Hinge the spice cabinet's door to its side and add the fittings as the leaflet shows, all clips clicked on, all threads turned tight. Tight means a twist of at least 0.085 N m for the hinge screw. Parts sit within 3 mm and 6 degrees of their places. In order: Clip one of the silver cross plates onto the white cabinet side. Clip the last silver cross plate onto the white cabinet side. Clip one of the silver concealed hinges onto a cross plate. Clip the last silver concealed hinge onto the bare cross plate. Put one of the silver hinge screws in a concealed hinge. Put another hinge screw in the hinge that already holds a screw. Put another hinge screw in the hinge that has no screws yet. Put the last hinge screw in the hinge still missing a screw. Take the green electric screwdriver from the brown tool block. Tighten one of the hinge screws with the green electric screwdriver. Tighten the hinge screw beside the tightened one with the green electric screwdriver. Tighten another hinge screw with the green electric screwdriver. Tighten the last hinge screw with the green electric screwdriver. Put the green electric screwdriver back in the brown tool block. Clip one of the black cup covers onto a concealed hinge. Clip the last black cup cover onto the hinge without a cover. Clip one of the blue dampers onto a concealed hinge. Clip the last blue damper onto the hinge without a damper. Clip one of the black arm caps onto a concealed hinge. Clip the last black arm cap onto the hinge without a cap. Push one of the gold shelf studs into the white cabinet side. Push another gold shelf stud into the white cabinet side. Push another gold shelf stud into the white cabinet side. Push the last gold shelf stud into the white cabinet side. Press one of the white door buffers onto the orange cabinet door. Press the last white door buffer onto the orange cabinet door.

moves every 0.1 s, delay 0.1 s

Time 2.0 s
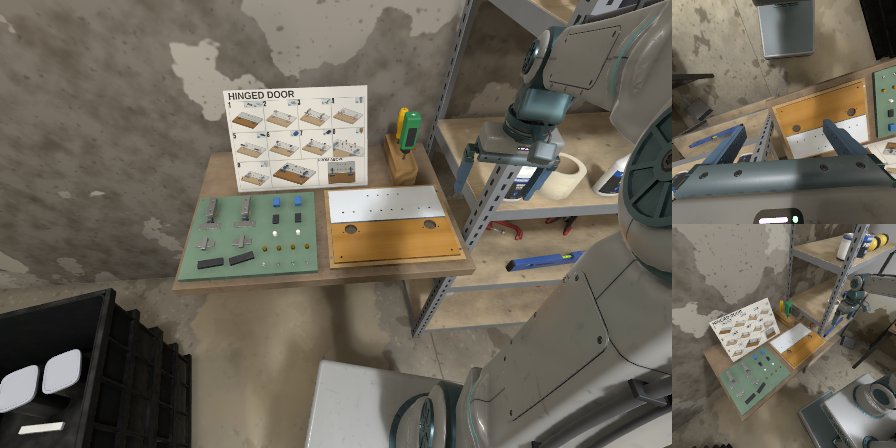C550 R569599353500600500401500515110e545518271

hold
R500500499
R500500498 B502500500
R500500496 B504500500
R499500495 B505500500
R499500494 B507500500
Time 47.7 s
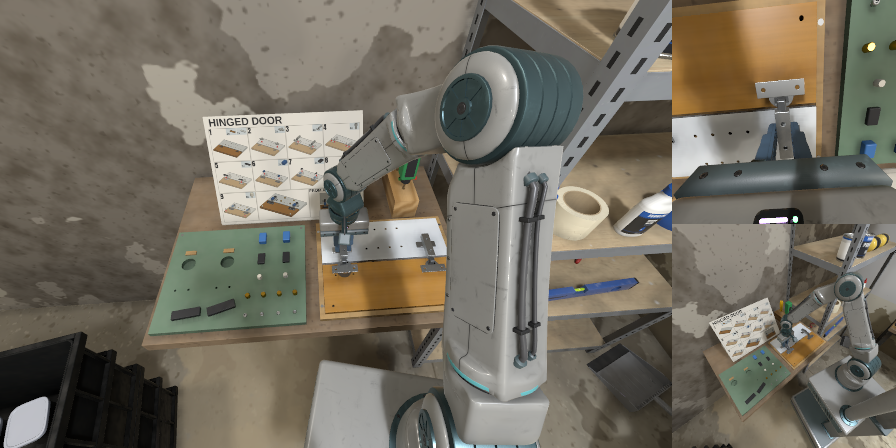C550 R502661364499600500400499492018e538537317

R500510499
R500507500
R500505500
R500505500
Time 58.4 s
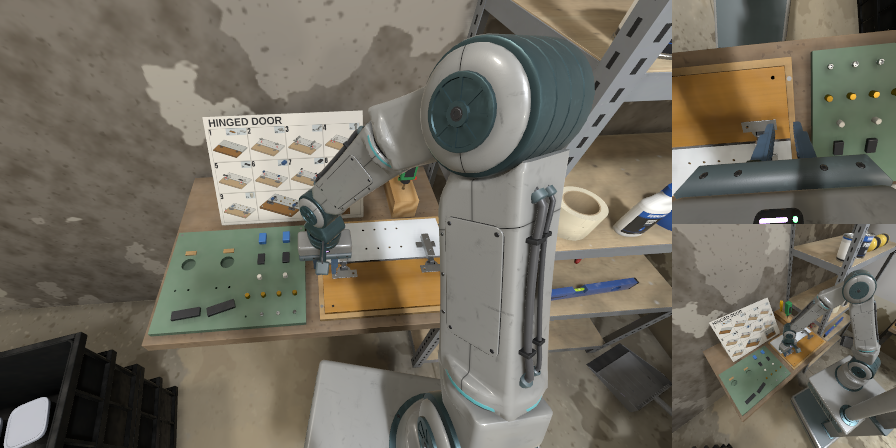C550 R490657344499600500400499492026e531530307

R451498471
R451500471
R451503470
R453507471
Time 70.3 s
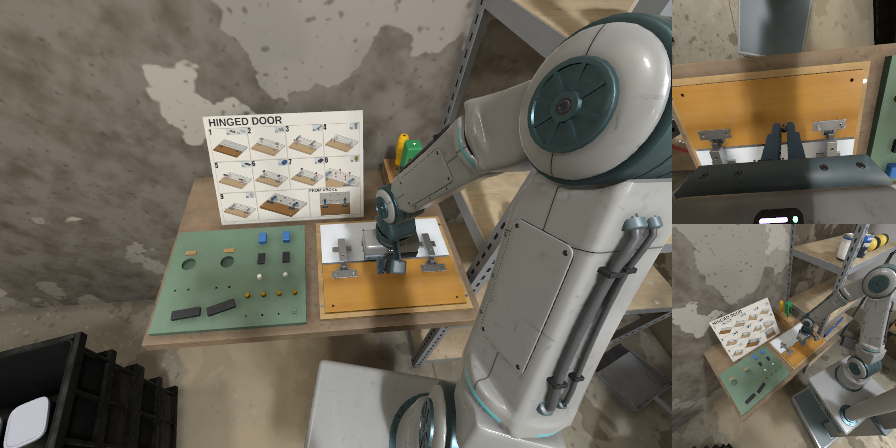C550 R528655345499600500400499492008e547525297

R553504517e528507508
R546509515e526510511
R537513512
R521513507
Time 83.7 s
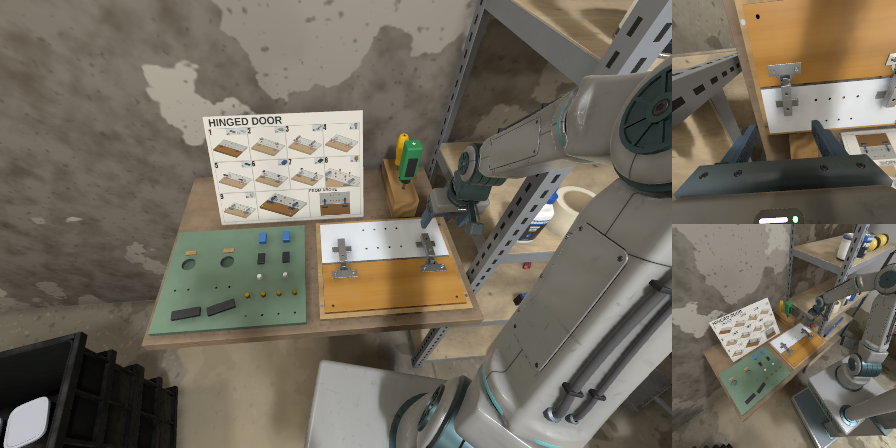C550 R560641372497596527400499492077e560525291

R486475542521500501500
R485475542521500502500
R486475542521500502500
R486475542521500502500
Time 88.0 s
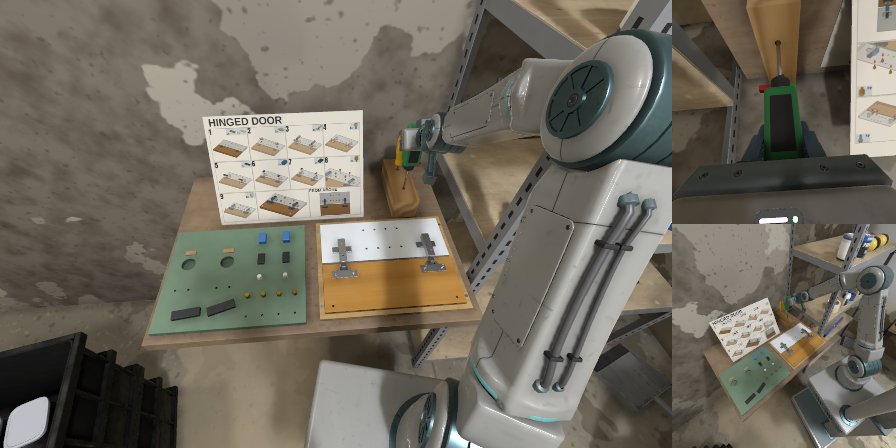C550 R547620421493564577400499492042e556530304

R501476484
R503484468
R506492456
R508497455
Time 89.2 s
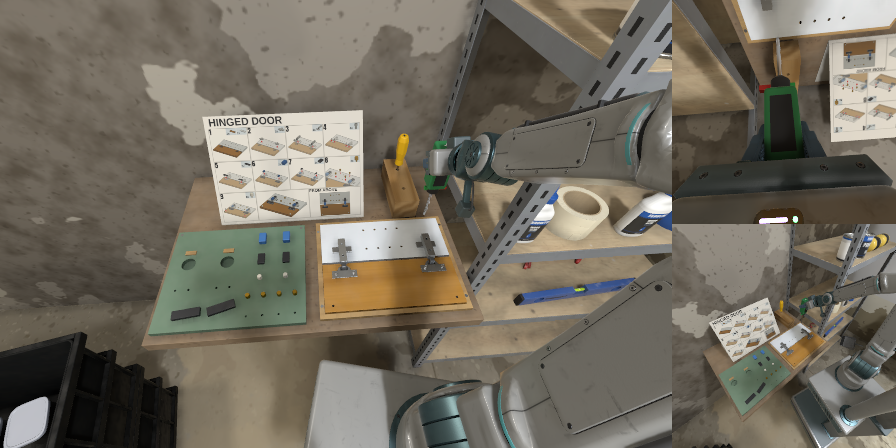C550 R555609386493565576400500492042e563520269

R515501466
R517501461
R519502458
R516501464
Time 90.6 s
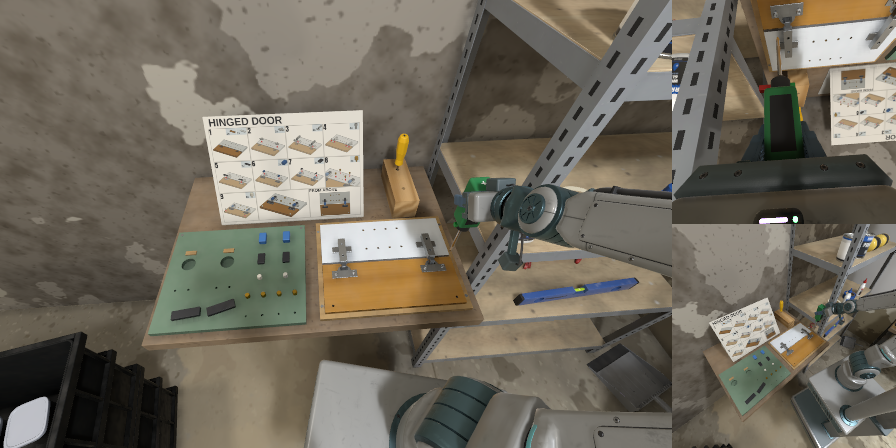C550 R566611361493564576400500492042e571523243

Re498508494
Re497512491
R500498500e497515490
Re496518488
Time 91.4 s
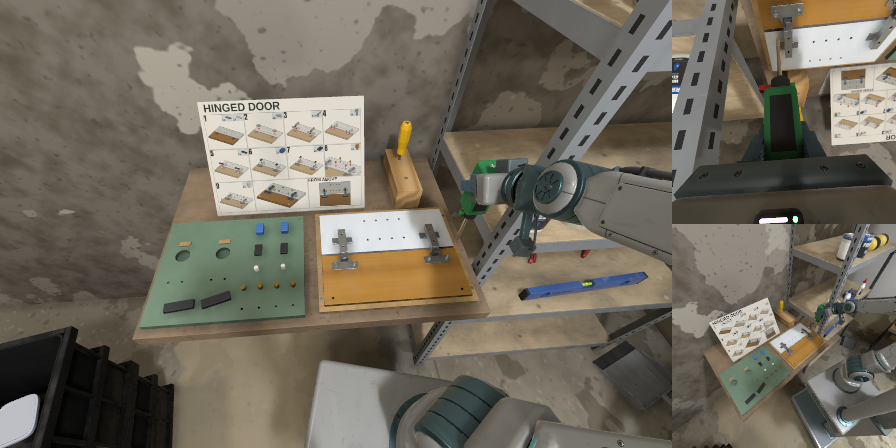C550 R566600361493565576400500492042e569523237

Re497523489
Re498522491
Re499520492
R501499500e499518494
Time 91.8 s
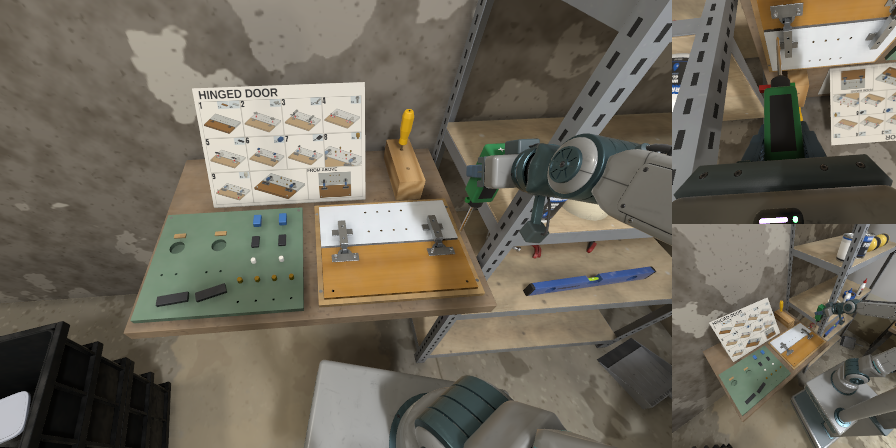C550 R565591361493564576400500492042e568524233

Re499514495
hold
R500500500e500506498
hold
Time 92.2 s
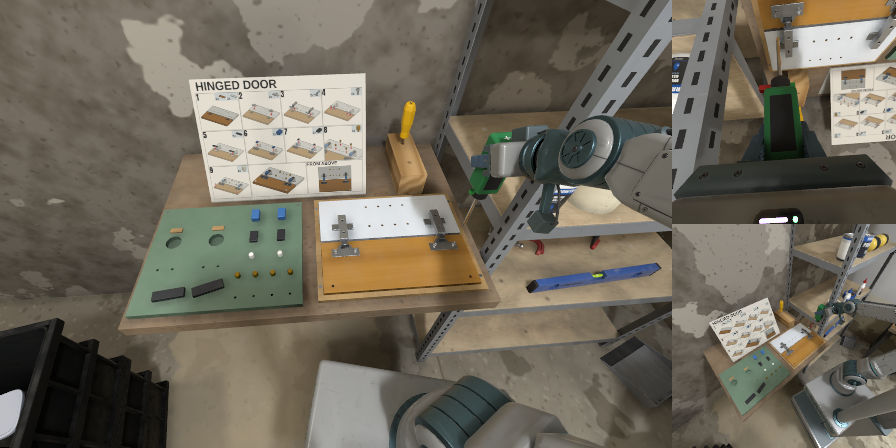C550 R566587361493564576400500492042e568525231

hold
hold
hold
R500513500
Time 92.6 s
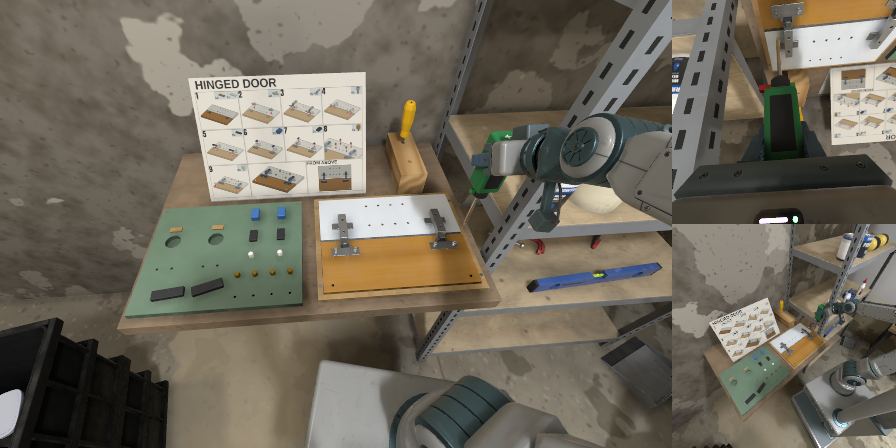C550 R566586361493564576400500492042e568525231

R499526500
R499533500
R499530500
R500524499
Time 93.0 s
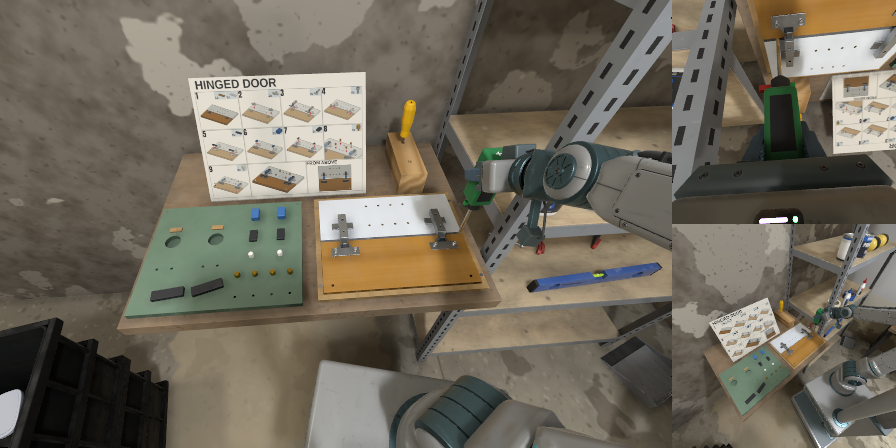C550 R565596361493564576400500492042e568525234

R500516499
R500511499
R500508500
R500507500
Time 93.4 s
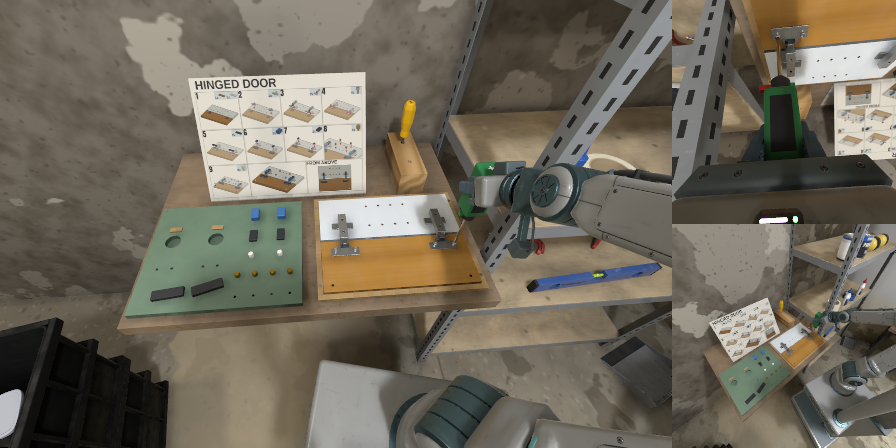C550 R565602361494564576400500492042e569524238

R500508500
hold
R499509501
hold
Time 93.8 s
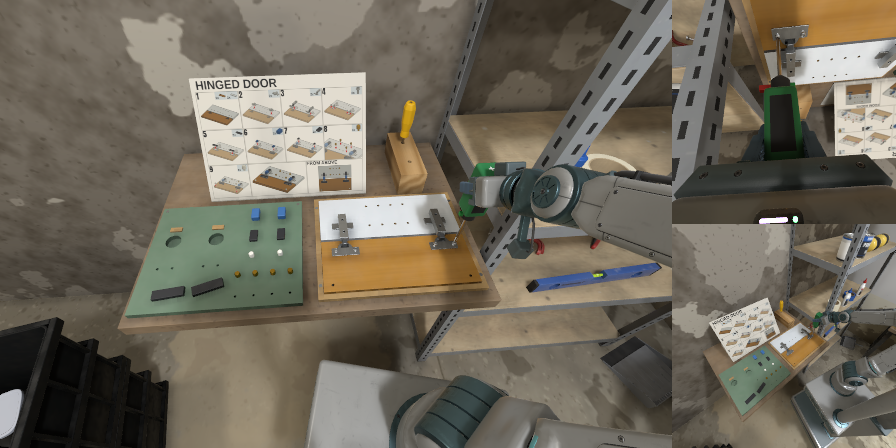C550 R566602361493564577400500492042e570524238

R499509500
hold
R499509500
R499509501
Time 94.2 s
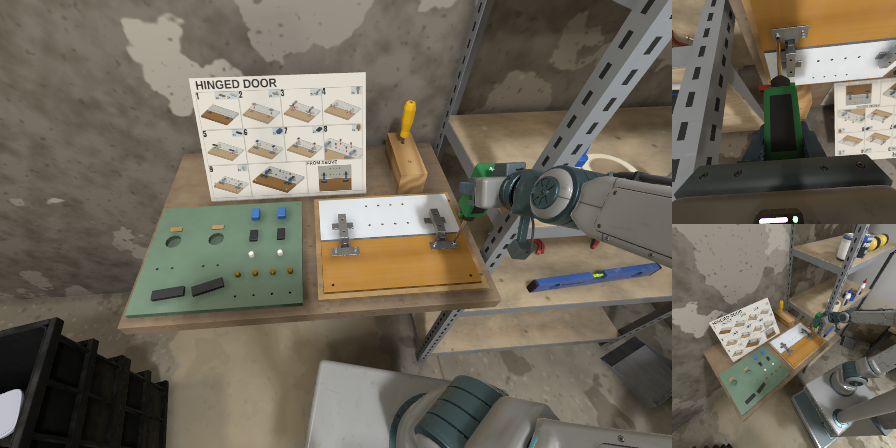C550 R566603361493564577400500492042e570524238

R499509501
hold
R499509500
hold
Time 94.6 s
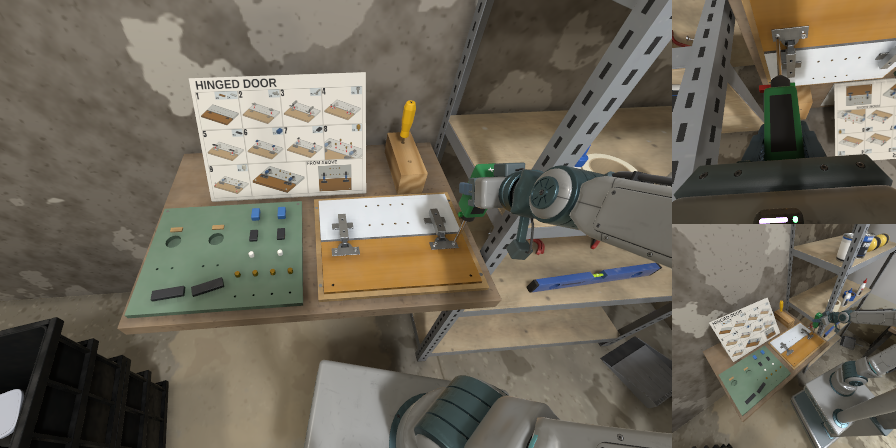C550 R566603361493564576400500492042e570524239

hold
R499509501
hold
hold
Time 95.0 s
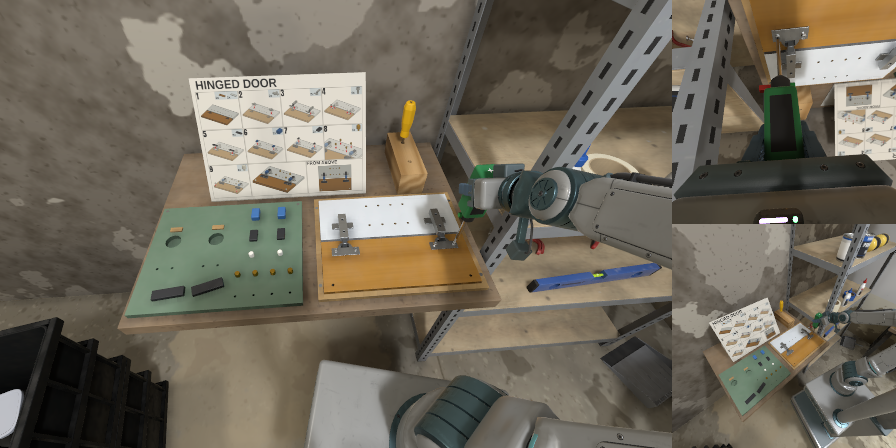C550 R566603361493564577400500492042e570524239

hold
R500508500
R499508500
R499508500
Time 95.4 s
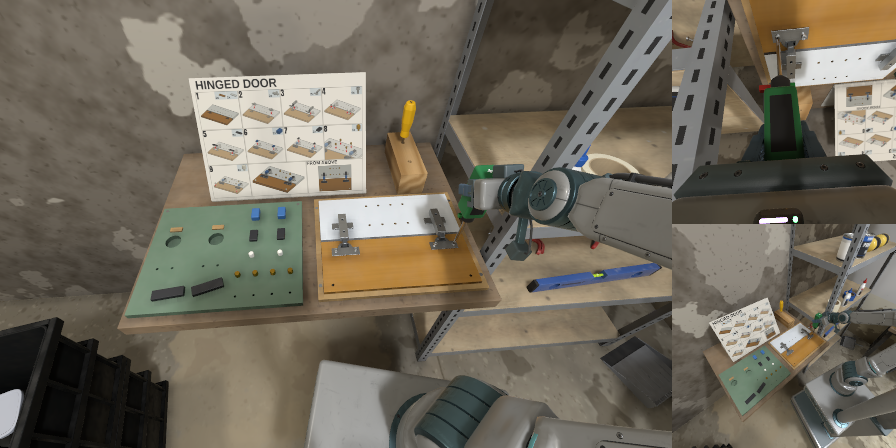C550 R566604361493564576400500492042e570524239

hold
R500508501
hold
hold
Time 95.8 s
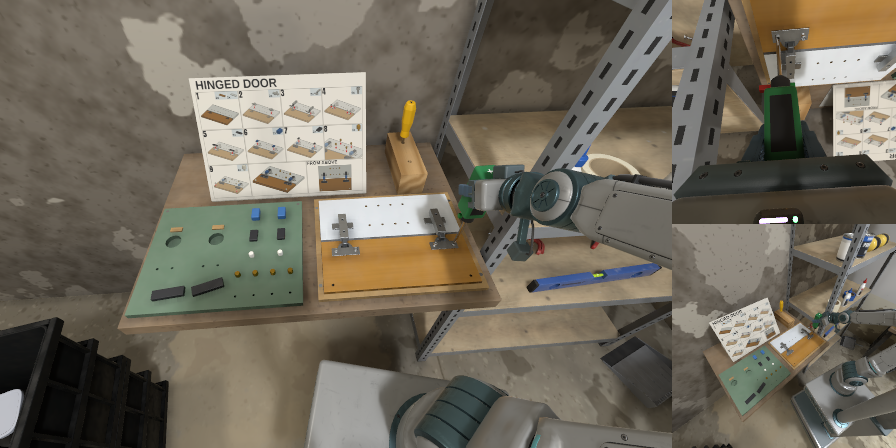C550 R566604361492564576401500490042e572524239

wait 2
R500504501
R500501501499501500500
R499499500499498500500
R498500500499495500500
R499500500500495500500
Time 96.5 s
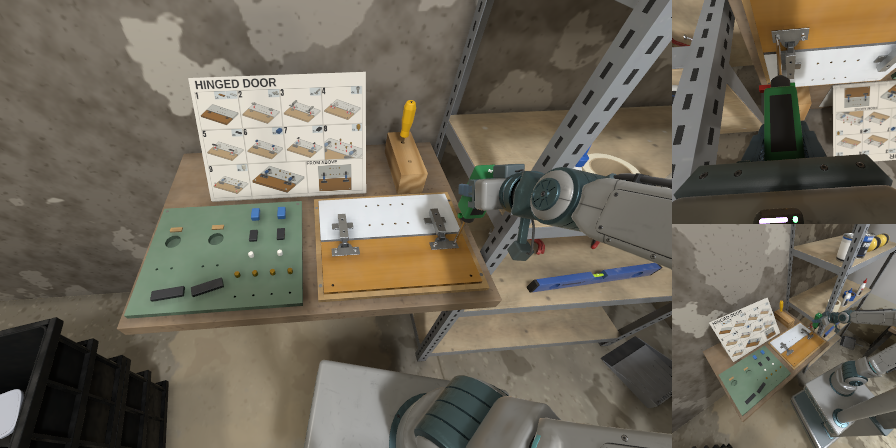C550 R565604361492564576401500489042e572525238

hold
hold
hold
R500494500
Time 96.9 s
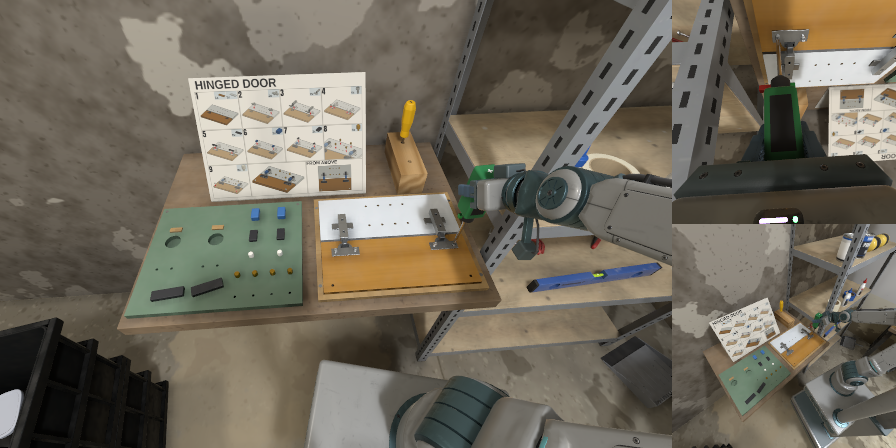C550 R565604361488564576401500485042e576526238

R500486500
R499473499
R496465499
R486463499500502500500
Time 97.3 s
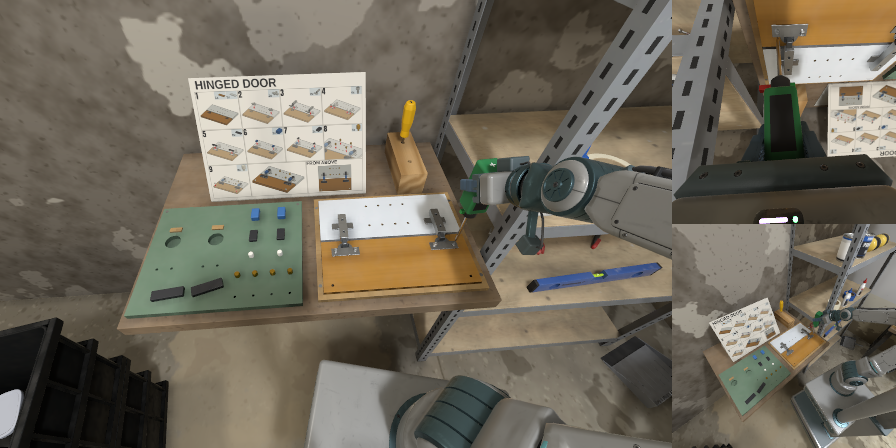C550 R565599361488565575401500485042e575526235

R476468499500505500500
R473481498500505500500e473493494
R479493498500504500500e485497497
R490499499
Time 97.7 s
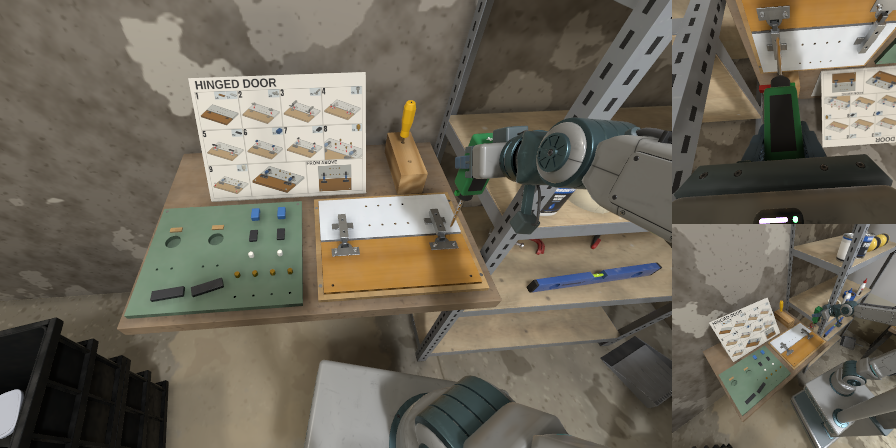C550 R557586360492565576401500490042e566524231

hold
hold
hold
hold
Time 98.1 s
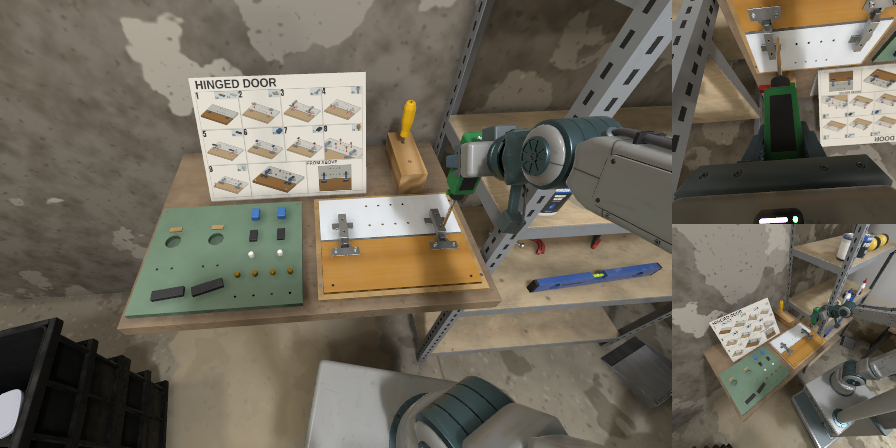C550 R554586360493565576400500491042e564524231

hold
hold
R500512500e502499505
R500525501e502497510
R499533501
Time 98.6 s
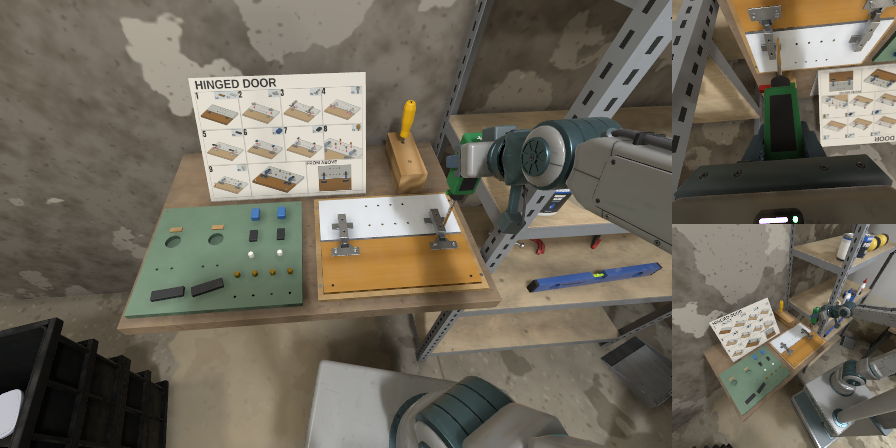C550 R554588360493565576400500491042e564524231

R499530500
R499523499
R500516499
R501511500
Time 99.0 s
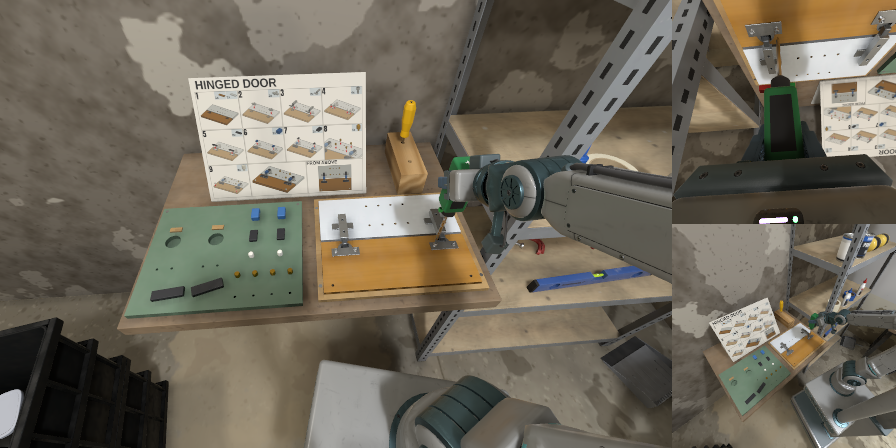C550 R554599360493565576400500491042e563522237

R500509500
R500507500
R500508500
hold
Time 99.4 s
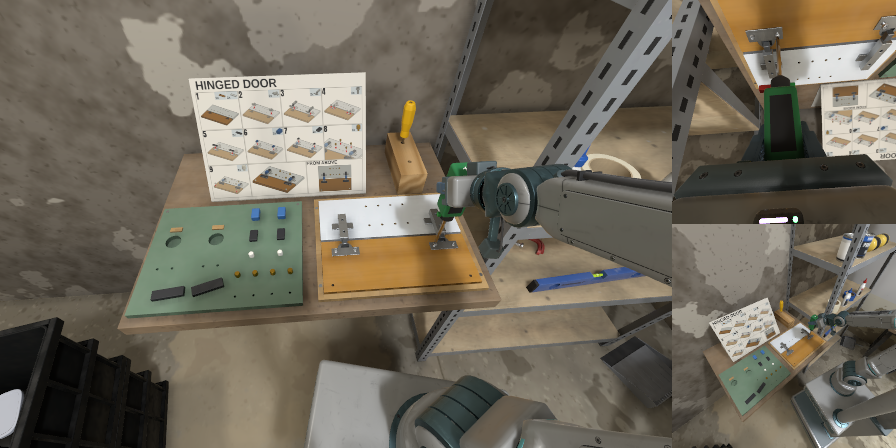C550 R554602360493565576400500491042e563522239

R499509501
hold
hold
R500509501
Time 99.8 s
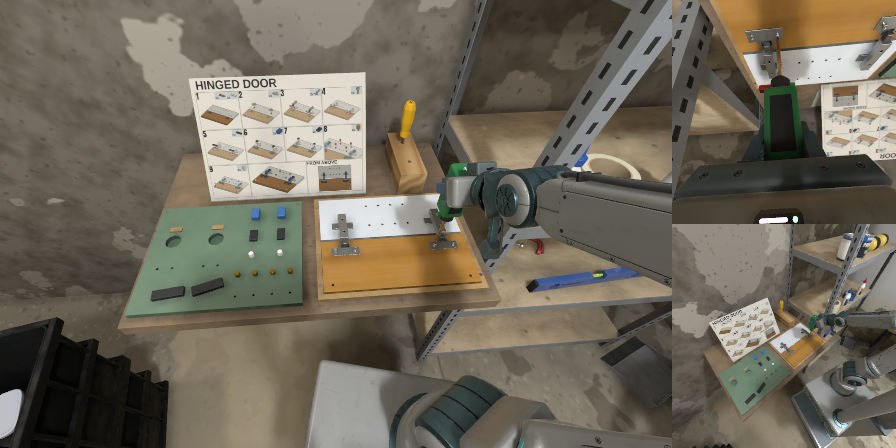C550 R554602360493565576400500491042e563522239

hold
R500509501
hold
R499509501
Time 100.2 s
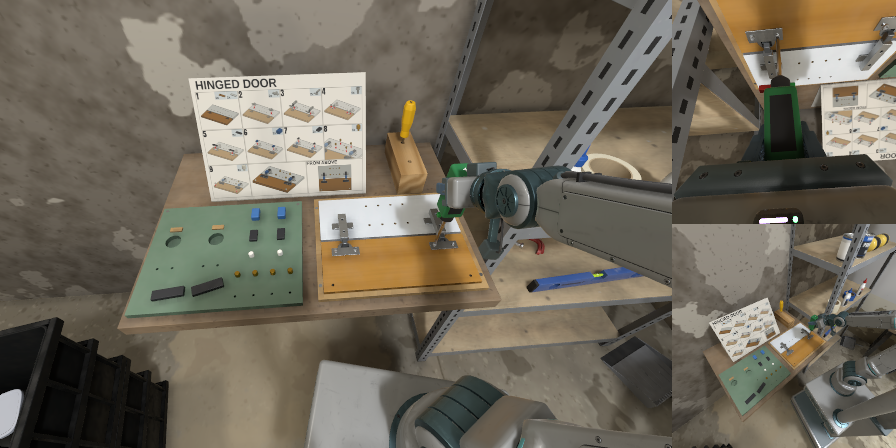C550 R554603360493565576400500491042e563522239

hold
R499509500
hold
R500508501
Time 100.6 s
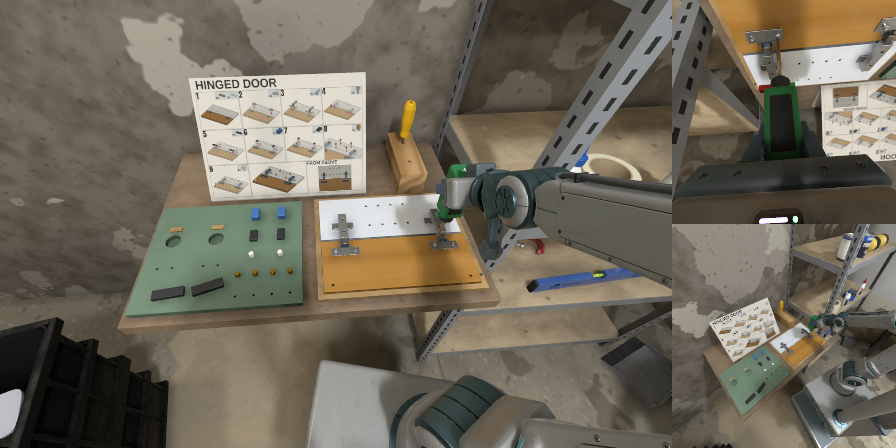C550 R554603360493565576400500491042e563522240

hold
hold
R500508500
R500509500
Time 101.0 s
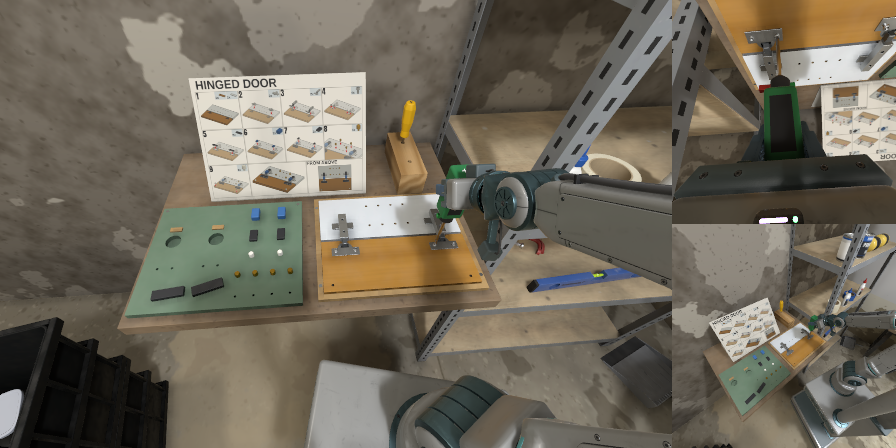C550 R554603360493565576400500491042e563522240

hold
hold
hold
hold
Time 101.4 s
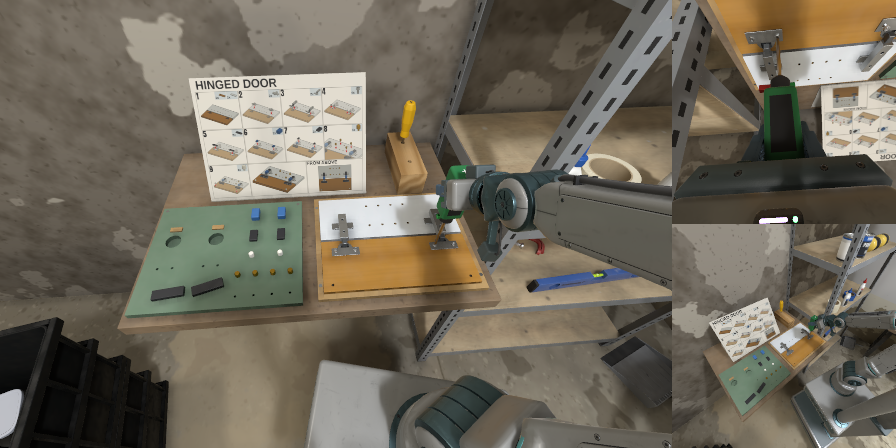C550 R554604360493564576400500491042e563522240

hold
hold
hold
hold
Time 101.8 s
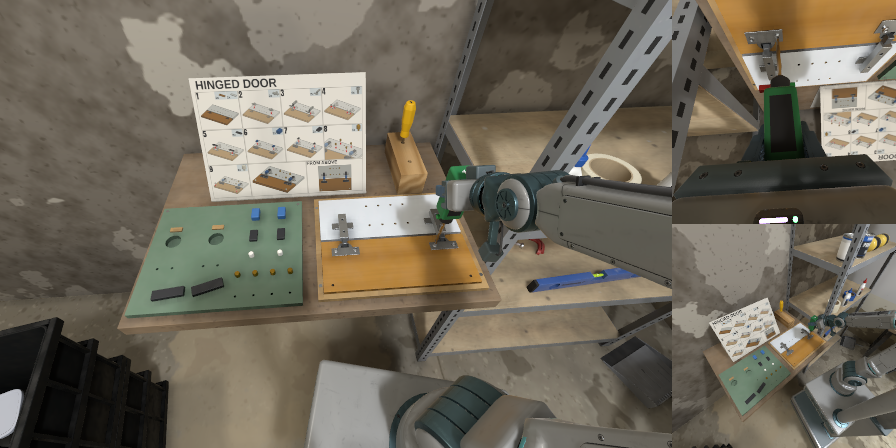C550 R554604360492564576401500490042e564522240

hold
R500504501
R500500501
R500499500499499500500
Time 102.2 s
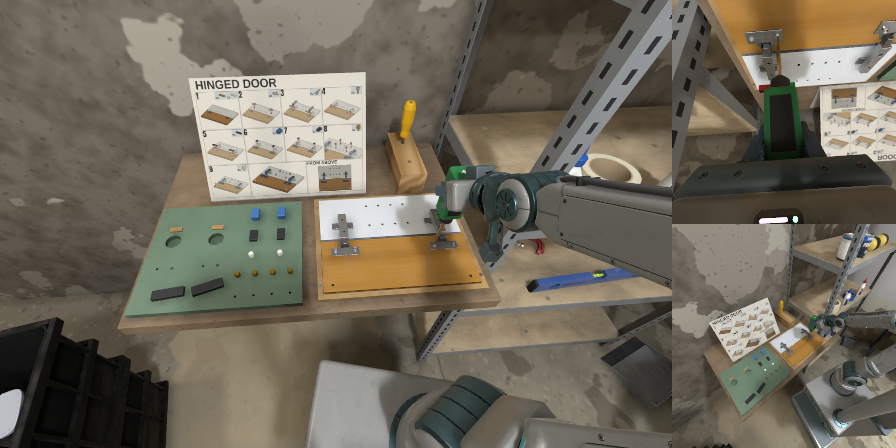C550 R554604360492564576401500489042e564522240

R500500500499496500500
R500500500500496501500
hold
R500500500500499500500
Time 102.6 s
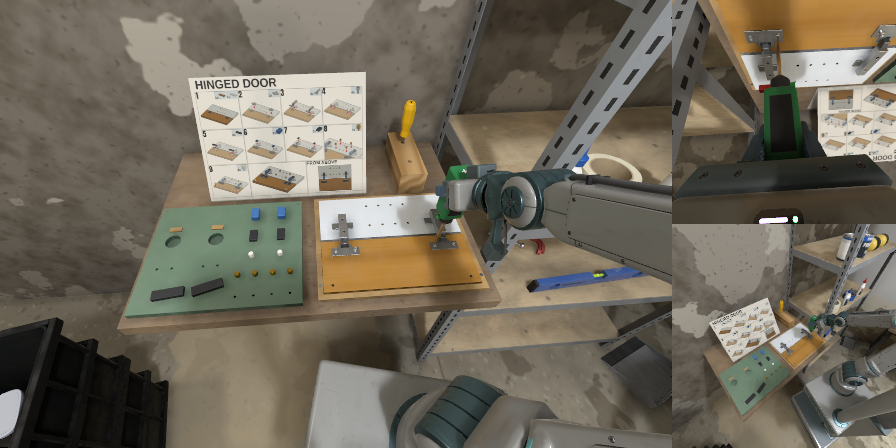C550 R554604360489565575401500485042e568523239

hold
R500500500
R500496499
R500490499
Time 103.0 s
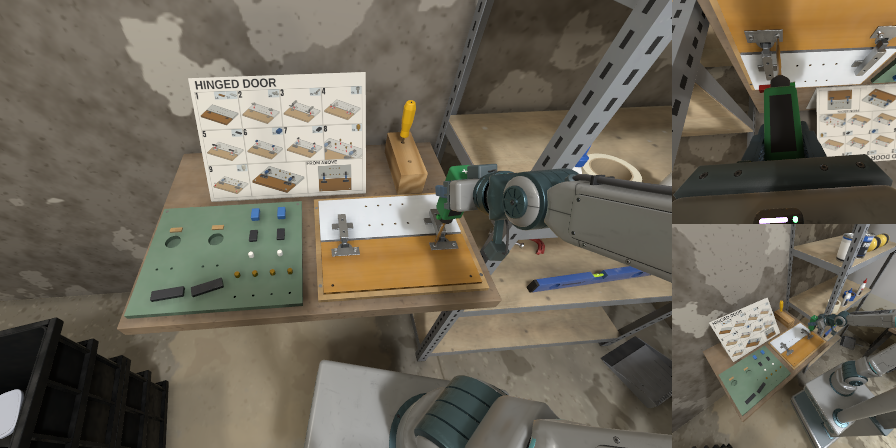C550 R554604360488565575401499485042e570524239

R499479500
R496468499
R488465499
R478470498500501500500
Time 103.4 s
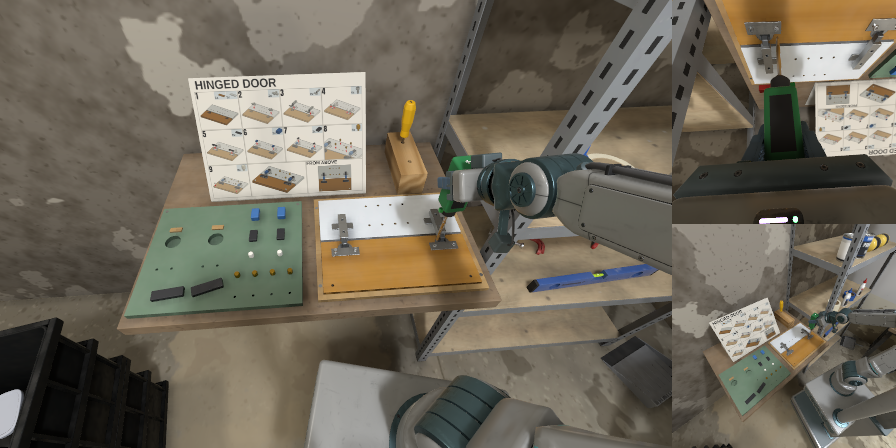C550 R553597360488565575401500484042e570525235

R469477498e499501496
R462486497500502500500e519505505
R460493497500502500500e533507516
R456497498501502500500e530505526
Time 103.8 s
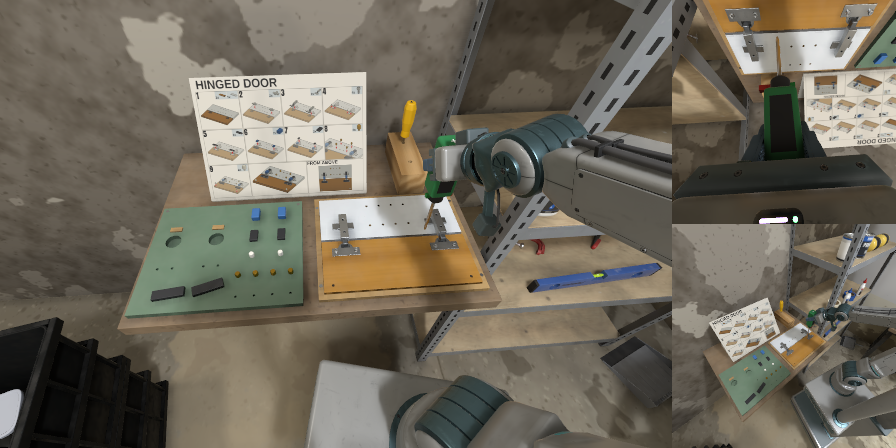C550 R542587359489566575401500486042e571526233

R451498498501502501500e522502534
R448499496501503501500e511497538
R449500496e499494539
R456500497500502500500e490493532
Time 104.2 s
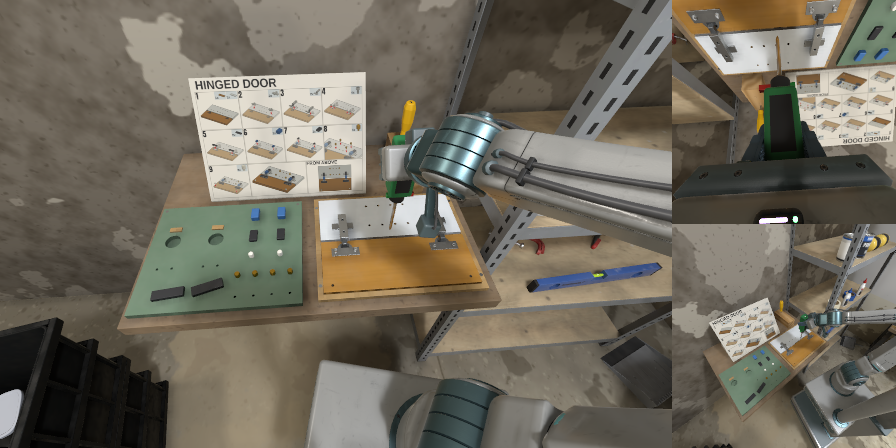C550 R523586357492565576401500489042e579526245

R469499497e488494522
R482499498e492496512
Re496498505
hold
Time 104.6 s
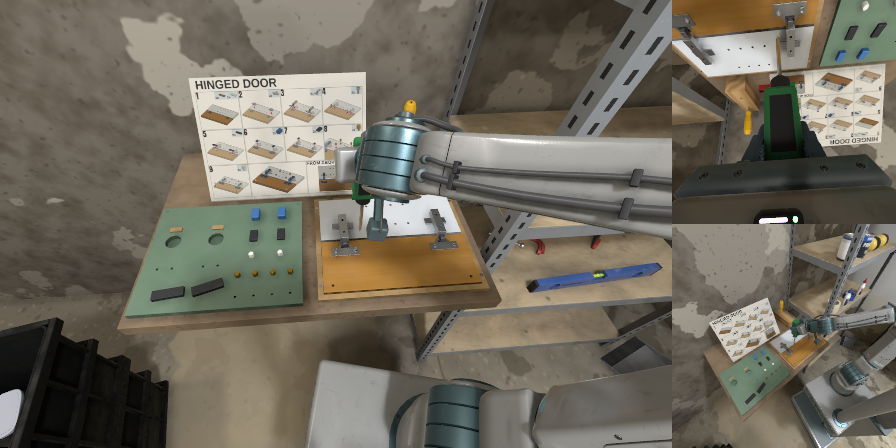C550 R509586356493565576400500491042e576524255

R501499499
R500499499
hold
hold
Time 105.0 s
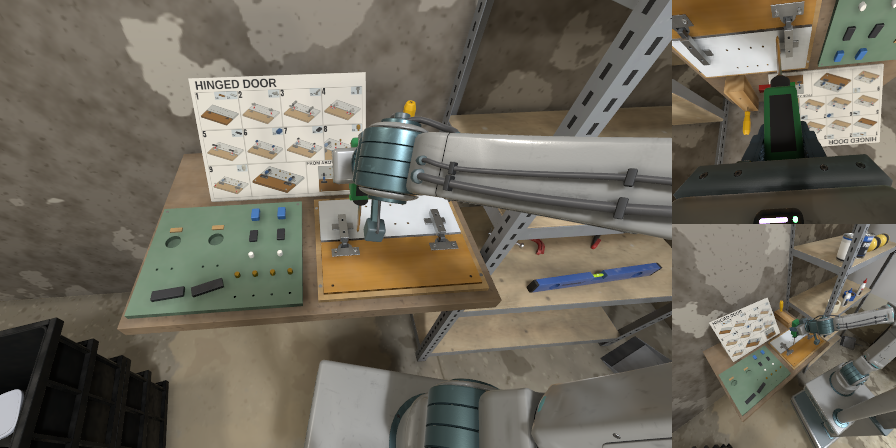C550 R508587356493565576400500491042e576524255

hold
R500512500e501501507
R500525499501500500500e500501514
R499533499e499500519
R499530499e498500519
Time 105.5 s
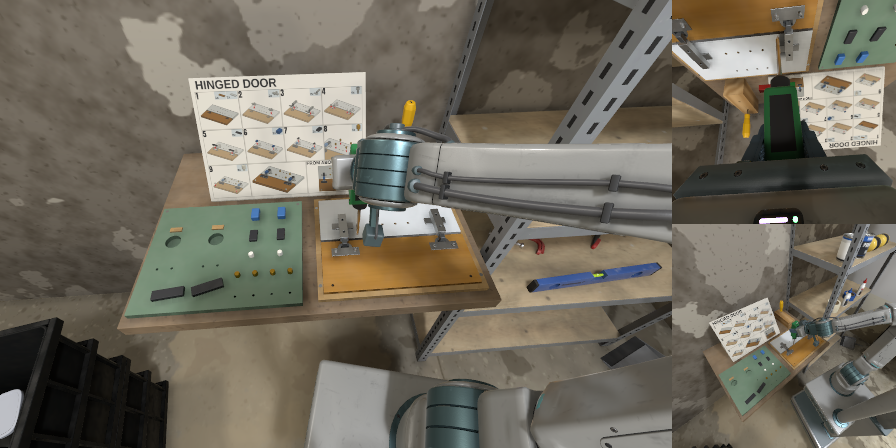C550 R508591356493565576400500491042e576523258

R499523499e498500516
R500516499500500500500e498500511
R500510499e499500508
R500509499e499501507
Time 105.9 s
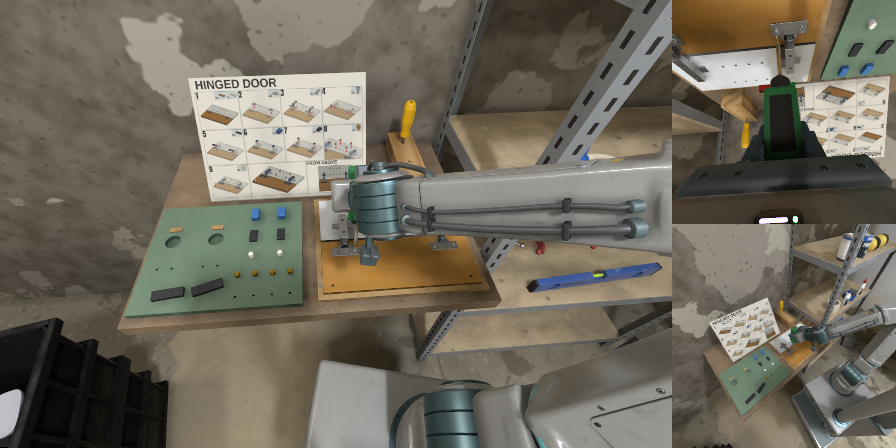C550 R508601356493564576400500491042e575523264

R500507500e498501504
R500508501e497500502
hold
R500509501
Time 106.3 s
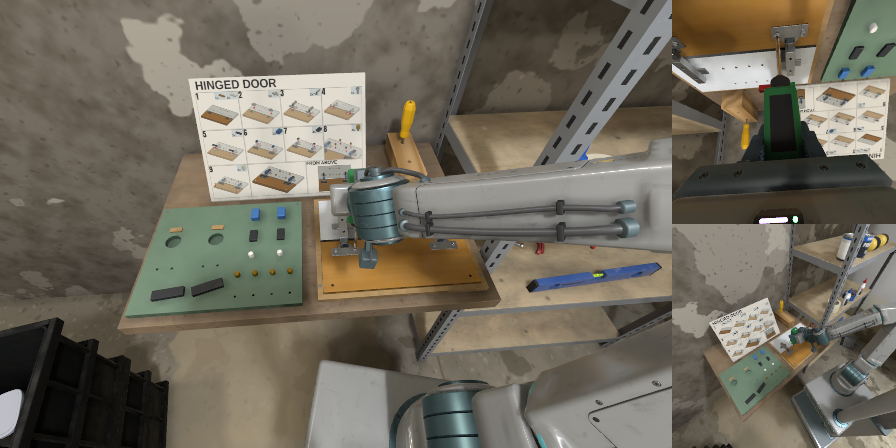C550 R508602356493564577400501491042e575523266

R501509501
hold
R501509502
hold
